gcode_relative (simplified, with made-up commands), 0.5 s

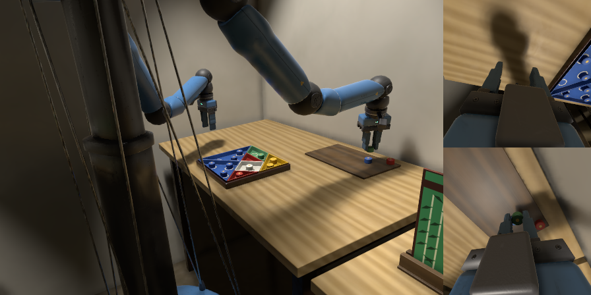R 599 -463 67, 14 9 -98, 56 -83 0, 25. L 542 218 108, 0 0 -100, -43 -90 0, 60. Base. Camera -586 -640 485, 77 55 -33, 55 -83 -9

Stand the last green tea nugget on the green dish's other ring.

T1 G91 G1 X-29.5 Y127.4 Z6.2 A0.1 B0.0 C-28.2 S23.2
